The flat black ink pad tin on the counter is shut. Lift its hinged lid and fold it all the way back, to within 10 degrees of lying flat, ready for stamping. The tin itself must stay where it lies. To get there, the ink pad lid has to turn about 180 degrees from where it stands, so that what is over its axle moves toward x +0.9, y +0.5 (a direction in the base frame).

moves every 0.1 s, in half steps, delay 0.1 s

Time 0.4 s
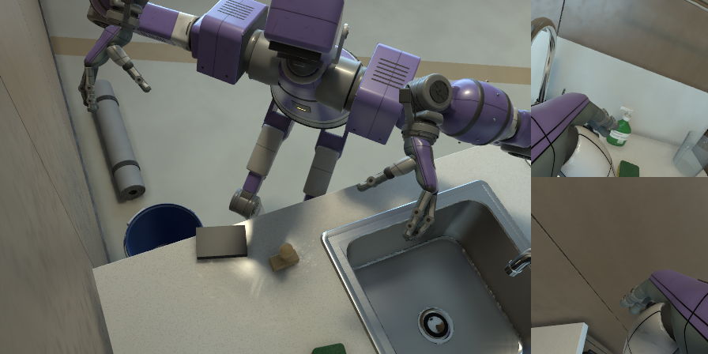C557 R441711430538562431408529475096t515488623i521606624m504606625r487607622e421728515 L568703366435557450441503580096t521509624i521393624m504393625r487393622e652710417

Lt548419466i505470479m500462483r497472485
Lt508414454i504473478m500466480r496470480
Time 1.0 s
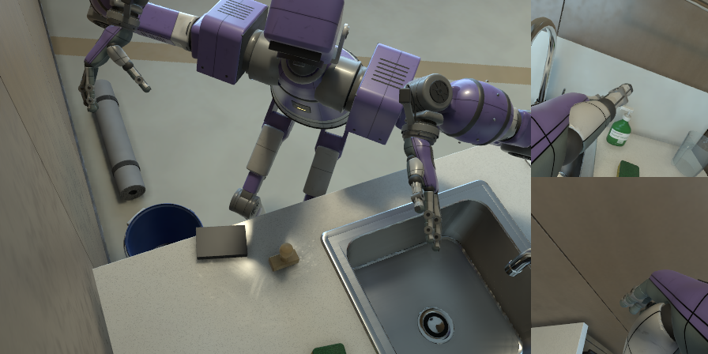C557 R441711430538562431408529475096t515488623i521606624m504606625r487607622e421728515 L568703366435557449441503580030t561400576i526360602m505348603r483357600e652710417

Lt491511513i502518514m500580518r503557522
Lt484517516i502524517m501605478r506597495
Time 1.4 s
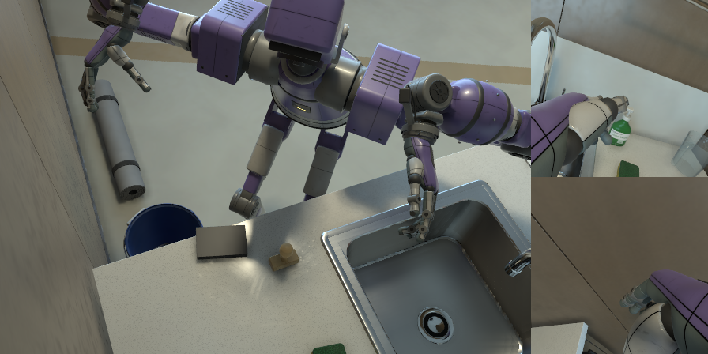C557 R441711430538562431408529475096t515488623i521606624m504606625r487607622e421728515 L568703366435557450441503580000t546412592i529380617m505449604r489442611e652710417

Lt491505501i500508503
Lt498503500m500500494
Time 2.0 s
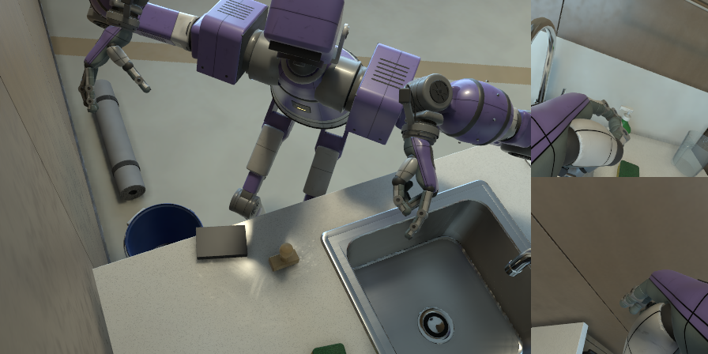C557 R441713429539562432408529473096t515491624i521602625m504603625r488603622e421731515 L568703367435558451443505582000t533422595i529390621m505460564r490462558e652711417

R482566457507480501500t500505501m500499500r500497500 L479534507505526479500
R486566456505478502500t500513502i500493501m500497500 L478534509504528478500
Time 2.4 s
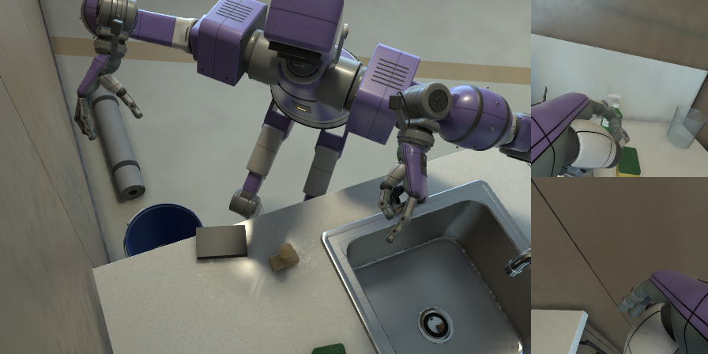C557 R438726420549565442413530461082t515501626i521596626m504600625r488600622e421737513 L563711369437570466460509591000t533422595i529390621m505460564r490462558e652712416

R517548451504474507500t500494498i500503499m500499500 L478532509506530477500
R530544449504472507500 L479532511504530478500
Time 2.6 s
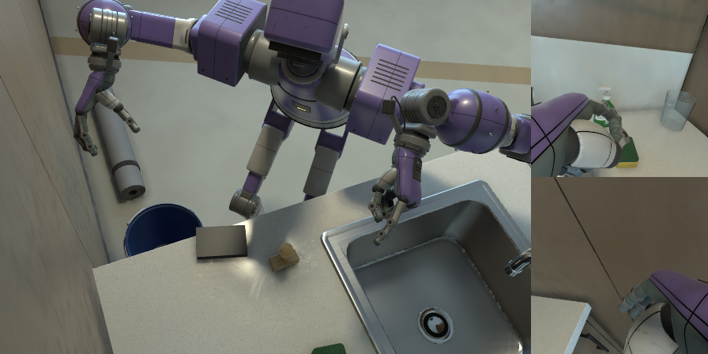C557 R439732415553568449417529453080t515502626i521596626m504598625r488600622e421734514 L561715370440575474471510595000t533422595i529390621m505460564r490462558e652711416

R536538452504472507500 L479532511505530479500
R540532456505474509500 L481530512503530480500
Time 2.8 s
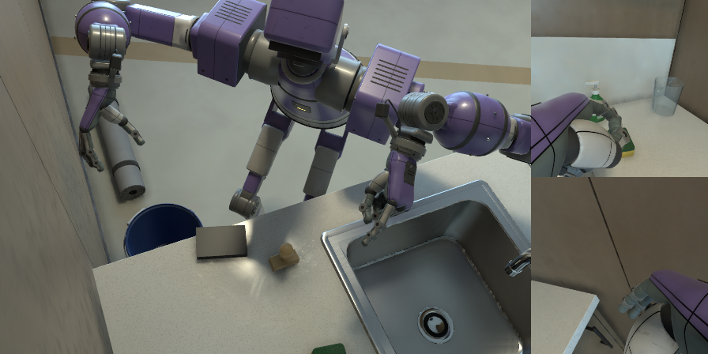C557 R442737410556570456422528444087t515496624i521598625m504598625r488600622e421724514 L559719372444581482483510598000t533422595i529390621m505460564r490462558e651711415

R541526458504474512500t500499500 L482530514502532483500
R544520459502474512500 L483530515502534486500
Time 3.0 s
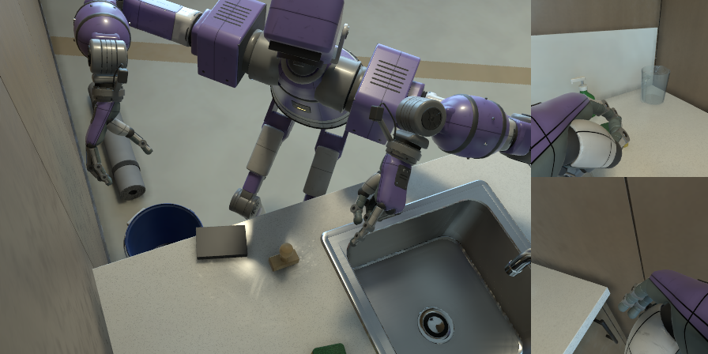C557 R447740406558573463426526438088t515495624i521599625m504598625r488600622e422710512 L557722373448585489495510599000t533422595i529390621m505460564r490462558e651711415

R547516460500474513500 L483530515500534487500
R548516462500472513500 L483528515500534487500
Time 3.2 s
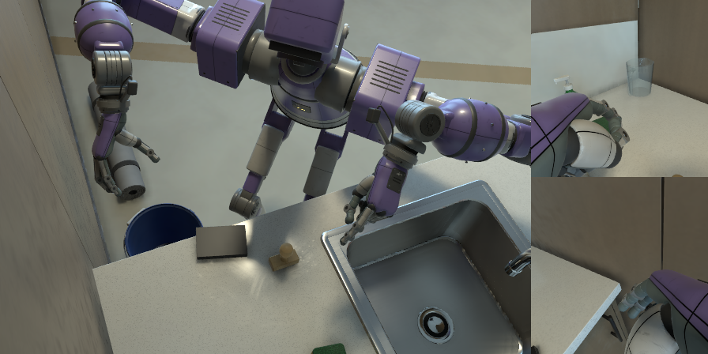C557 R451743402557576469432523431089t515495624i521599625m504598625r488600622e423701507 L555725375452588496508509599000t533422595i529390621m505460564r490462558e651712415

R550514465502472512500 L484528517500536487500
R551512469500474513500 L484528517500536487500
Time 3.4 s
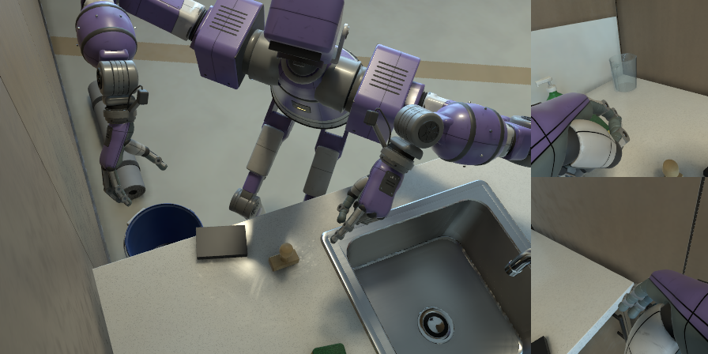C557 R457745397556580477440520423089t515495624i521599625m504598625r488600622e425695500 L553729378458591503525509597000t533422595i529390621m505460564r490462558e651712414

R551510473498474514500 L484526517500534487500
R551508476499474516500 L484524517497534490500
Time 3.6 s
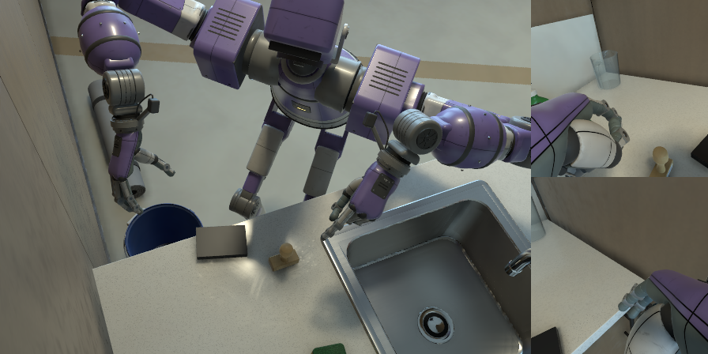C557 R461746395554582481444518419089t515495624i521599625m504598625r488600622e426691495 L552732379462592507534507594000t533422595i529390621m505460564r490462558e650711414

R552508478500476518500 L484524517495536494500
R552508478500476518500 L486524516495536496500
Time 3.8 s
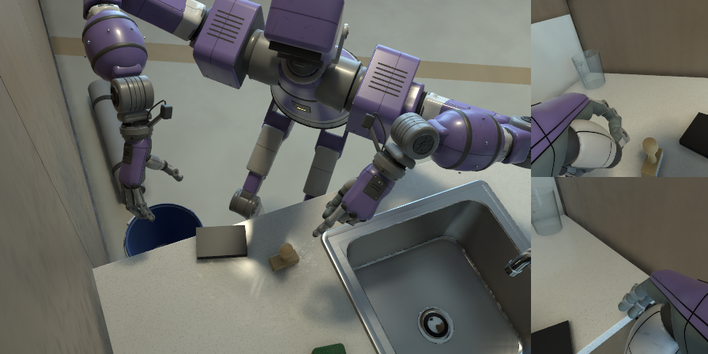C557 R467747393551585486452514414089t515495624i521599625m504598625r488600622e429686489 L550734381466594510546507588000t533422595i529390621m505460564r490462558e650712413

R552506478499476516500 L487522518495536496500
R550506479499476516500 L486520516494536497500
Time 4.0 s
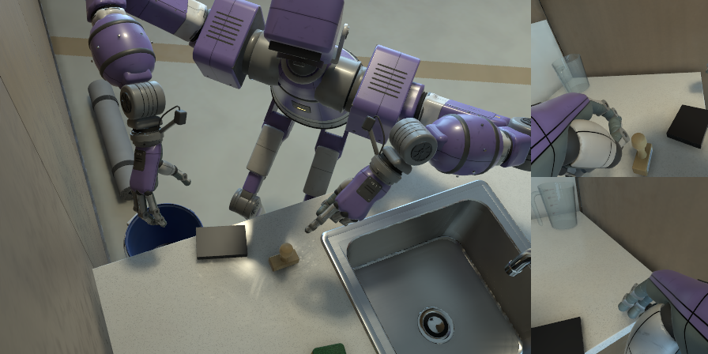C557 R472748391546588490459512410089t515495624i521599625m504598625r488600622e431683483 L549737383469594513558508581000t533422595i529390621m505460564r490462558e650712413

R548506480499476516500e519484450 L485520515494538497500
R548506480500476518500e513496451 L485522510492538497500
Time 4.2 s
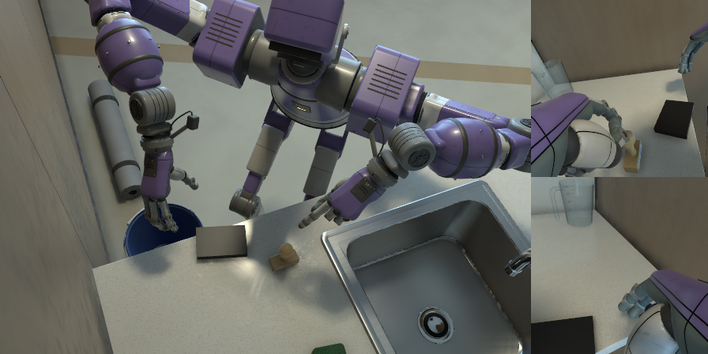C557 R477749389541591494466509406089t515495624i521599625m504598625r488600622e433681478 L548739385473595514568509573000t533422595i529390621m505460564r490462558e649712412

R544506481499476519500e509502452 L484520508489536501500
R543506482499478519500e510504454 L484518508489534506500
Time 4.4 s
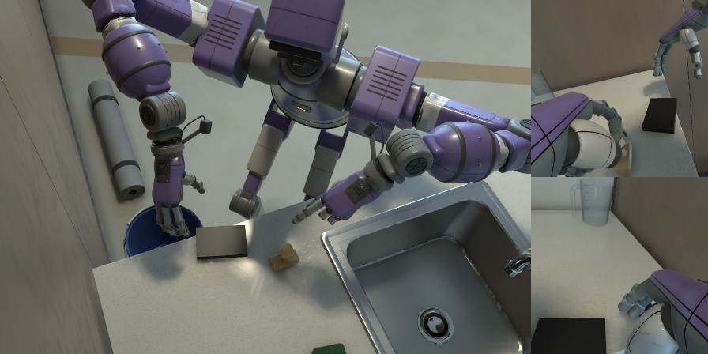C557 R483750386534594498476507403089t515495624i521599625m504598625r488600622e435681473 L546742386476596514579511560000t533422595i529390621m505460564r490462558e649712411

R544504484497478520500e513502455 L485518510488534506500
R544506486497478520500e515502456 L484518508488534506500
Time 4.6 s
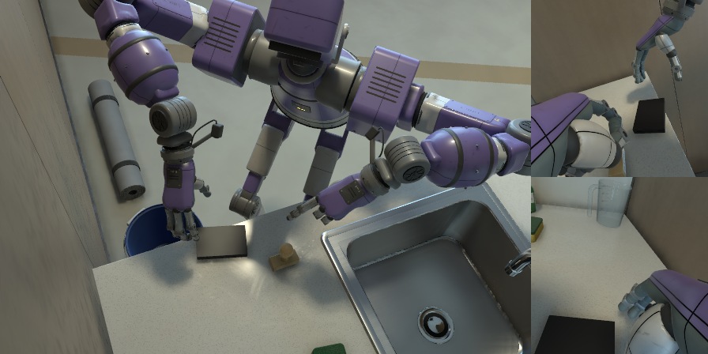C557 R486750385528596500482505402089t515495624i521599625m504598625r488600622e436681468 L544743387475596514585514551000t533422595i529390621m505460564r490462558e649713411

R544504489498478522500e515502456 L484516508486534507500
R542504489498480522500e517506455 L485516506484532508500
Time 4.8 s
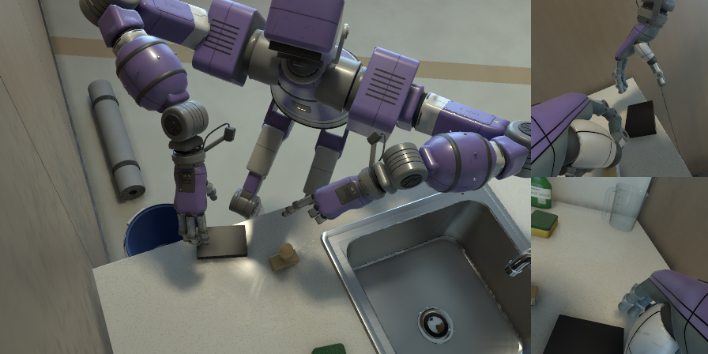C557 R491751384521598501489503401089t515495624i521599625m504598625r488600622e438681463 L543745388475596512590519540000t533422595i529390621m505460564r490462558e648713410

R541504492497480520500e517506459 L486516503481530512500
R542506494497478520500e509520457 L484518499478528514500
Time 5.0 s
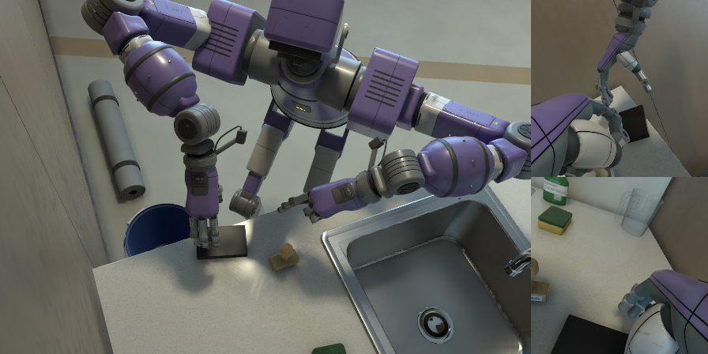C557 R495751383513599501497501400089t515495624i521599625m504598625r488600622e440682459 L541747388473596509593524528000t533422595i529390621m505460564r490462558e648714409

R540506495498478522500e495550446 L484516495476526515500
R536504495499482519500e484576443 L485514492480524513500
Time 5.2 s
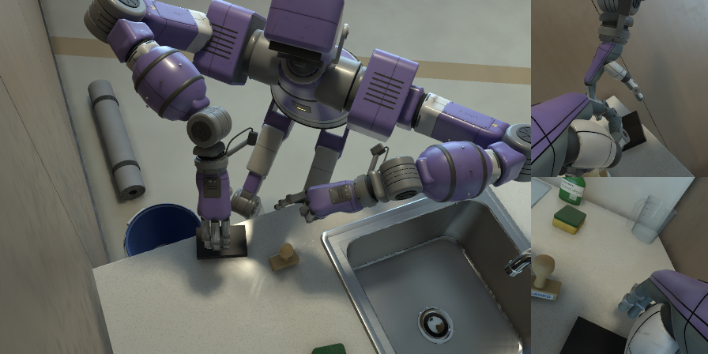C557 R499752382505600501505500400089t515495624i521599625m504598625r488600622e439686453 L539748388469595504594530516000t533422595i529390621m505460564r490462558e648715409

R525502496498486514500e482586448 L486512491485518510500
R512502498499492507500e486564469 L493508495492510506500
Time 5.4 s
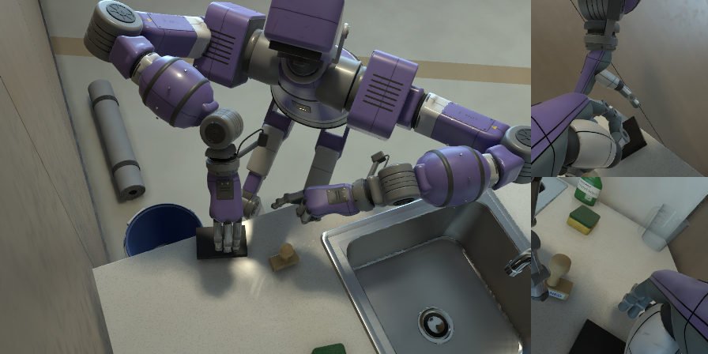C557 R502752382499600500511501401089t515495624i521599625m504598625r488600622e438695447 L537750387465594501593535506000t533422595i529390621m505460564r490462558e647715408

hold
L500500500498502501500
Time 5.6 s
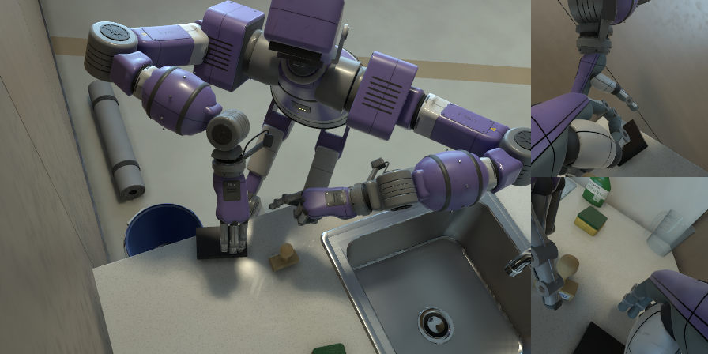C557 R503753381496600500513501401089t515495624i521599625m504598625r488600622e437699446 L537750386463593500593537502000t533422595i529390621m505460564r490462558e647716408

R500498500
hold
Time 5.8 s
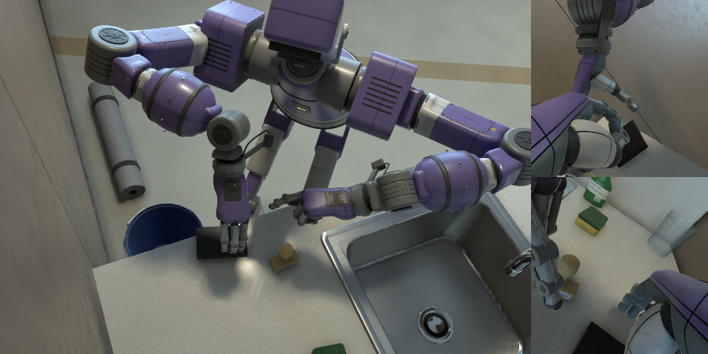C557 R503753381496600500513501401089t515495624i521599625m504598625r488600622e437699446 L537750386463593499593537502000t533422595i529390621m505460564r490462558e647716407

hold
R497500499
R487498500
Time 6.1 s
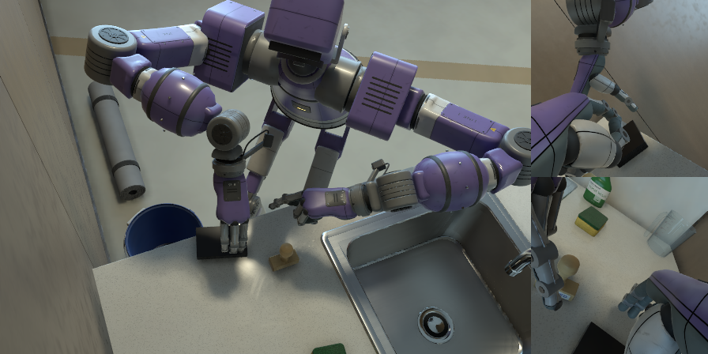C557 R503752381497600500513501401089t515495624i521599625m504598625r488600622e437699446 L537750386463593499593537502000t533422595i529390621m505460564r490462558e647716407

R466494504498504501500e487488527
R445488511496506502500e478478550
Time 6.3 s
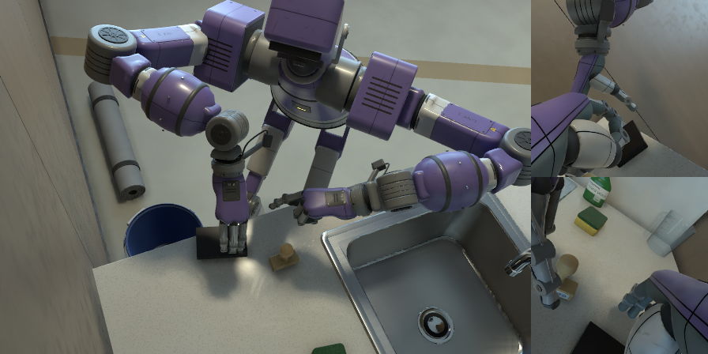C557 R501752381497600500513501401089t515495624i521599625m504598625r488600622e435698449 L537750386463593499593537502000t533422595i529390621m505460564r490462558e647715407

R425482516496508502500e473474568
R411480524497512499500e467478585
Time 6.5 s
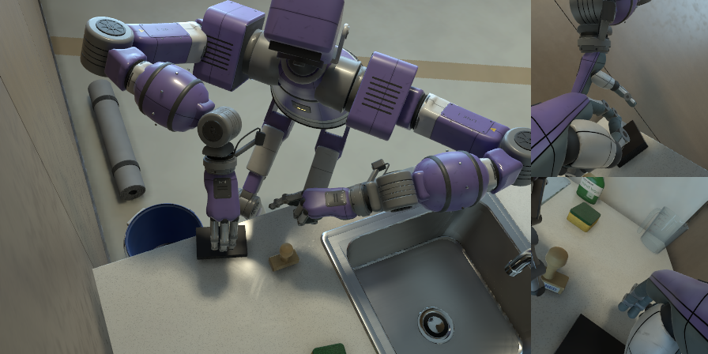C557 R494751383496600499510499401089t515495624i521599625m504598625r488600622e432695456 L537750386463593499593537502000t533422595i529390621m505460564r490462558e647716408

R403476530495514494500e463486603
R401474540492512489500e463498616
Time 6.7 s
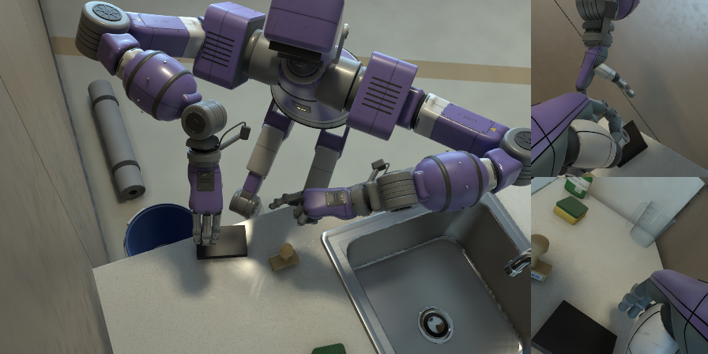C557 R484748385497600497505497400089t515495624i521599625m504598625r488600622e428694466 L537750386463593499593537502000t533422595i529390621m505460564r490462558e647716408

R410472547489512483500e468508625
R421474552486512478500e473524627
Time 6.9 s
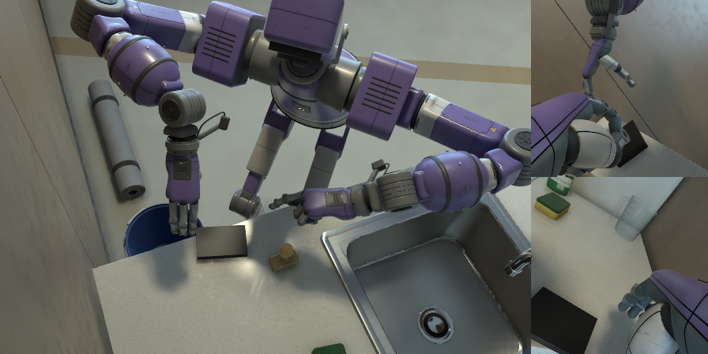C557 R474745390502600494501494400089t515495624i521599625m504598625r488600622e425694479 L537750386463593499593537502000t533422595i529390621m505460564r490462558e647716408

R437476553483508471500e477546625
R456478550478504466500e484562612
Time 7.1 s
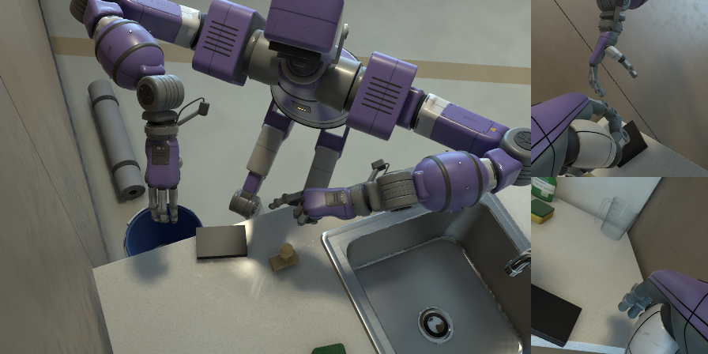C557 R467743395510599488496488401089t515495624i521599625m504598625r488600622e422699493 L537750386463593499593537502000t533422595i529390621m505460564r490462558e647716408

R475480542477502465500e488574599
R495482534474498464500e494584575
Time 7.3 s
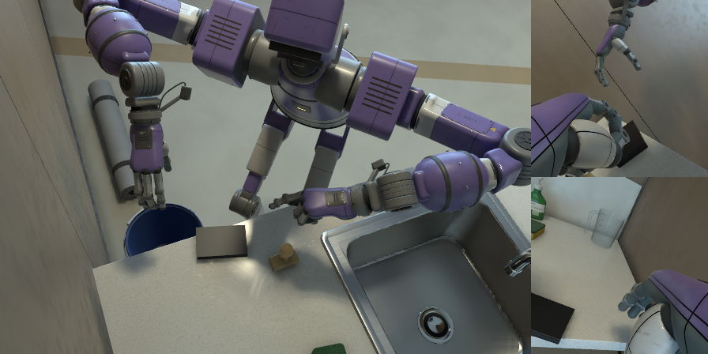C557 R463740400523595479493480402089t515495624i521599625m504598625r488600622e421707504 L537750386463593499593537502000t533422595i529390621m505460564r490462558e647716408

R508482525473494465500e496590558
R518478518474492466500e499584541
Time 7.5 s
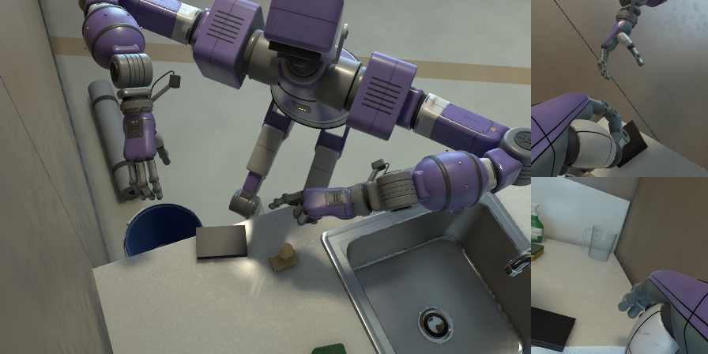C557 R464738403535589470491471405089t515495624i521599625m504598625r488600622e421717511 L537750386463593499593537502000t533422595i529390621m505460564r490462558e647716408

R523480513476492472500
R523482509479492477500
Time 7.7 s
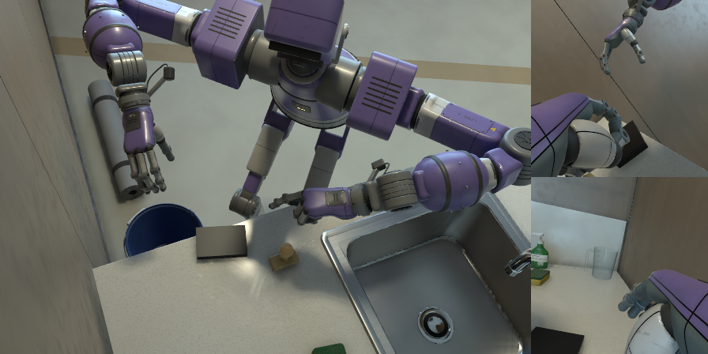C557 R466735404546581463490463407089t515495624i521599625m504598625r488600622e421725513 L537750386463593499593537502000t533422595i529390621m505460564r490462558e647716408

R519484506485492483500e501546506 Le499500498
R513490502492496489500
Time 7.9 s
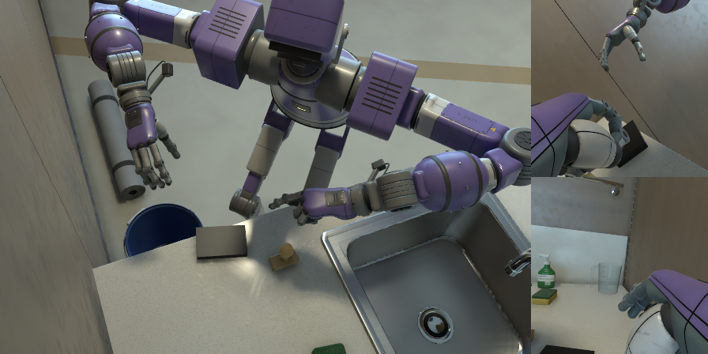C557 R469733405553574459490457410089t515495624i521599625m504598625r488600622e421730514 L537750386463593499593537502000t533422595i529390621m505460564r490462558e647716407

R507494501
R502500499499500498500
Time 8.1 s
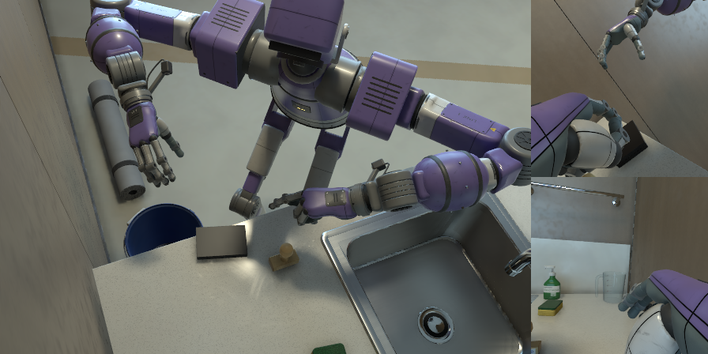C557 R470732405556571458489456411089t515495624i521599625m504598625r488600622e421731514 L537750386463593499593537502000t533422595i529390621m505460564r490462558e647716407

R500500500
hold
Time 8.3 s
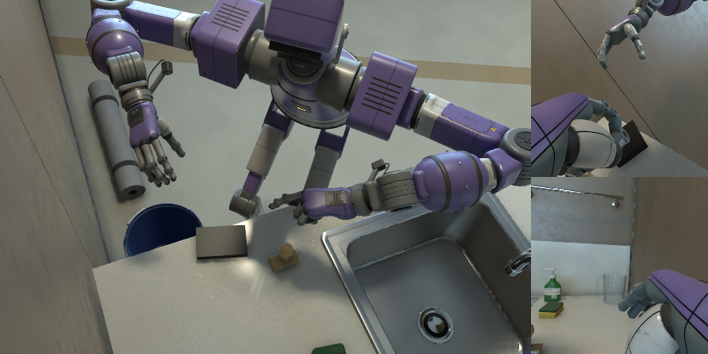C557 R470732405556571457489455411089t515495624i521599625m504598625r488600622e421731514 L537750386463593499593537502000t533422595i529390621m505460564r490462558e647716407

hold
hold
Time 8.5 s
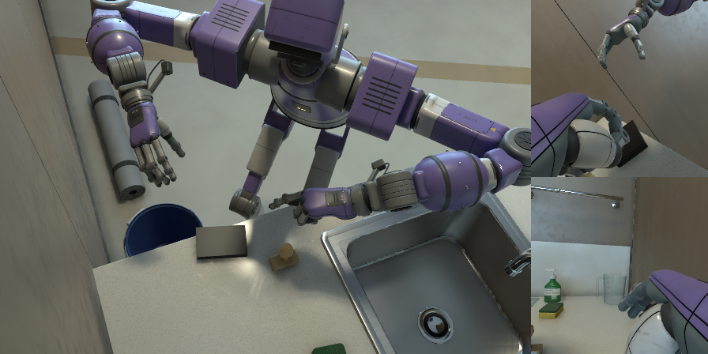C557 R470732405556571457489455411089t515495624i521599625m504598625r488600622e421732514 L537750386463593499593537502000t533422595i529390621m505460564r490462558e647716407

R497502499502500499500
R493506499502502499500
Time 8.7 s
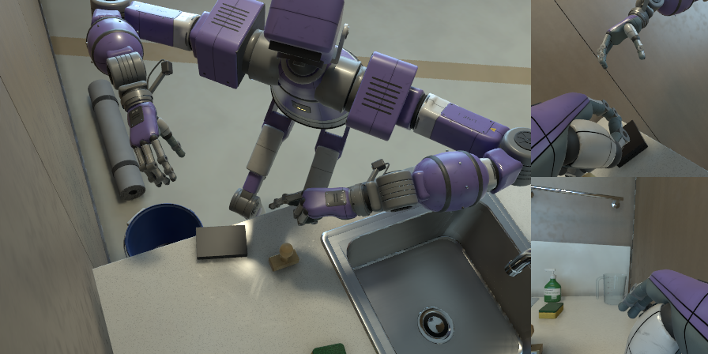C557 R470732405557571458489456411089t515495624i521599625m504598625r488600622e421731514 L537750386463593499593537502000t533422595i529390621m505460564r490462558e647716407

R487510498504504498500e500524500
R485514497504504495500e502534490
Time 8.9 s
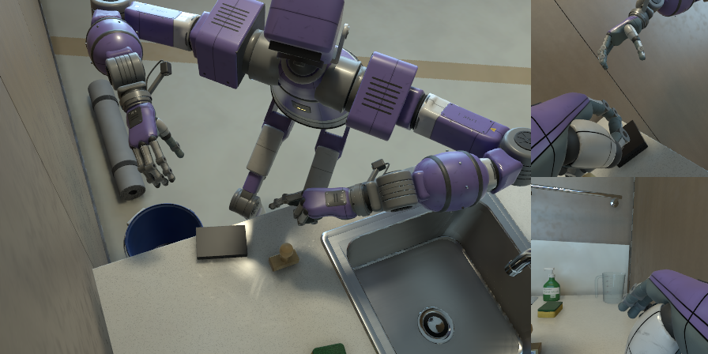C557 R469733405556571458487457411089t515495624i521599625m504598625r488600622e421734514 L537750386463593499593537502000t533422595i529390621m505460564r490462558e647715407

R483516493506504495500e500538491
R485522492506504495500e502542483
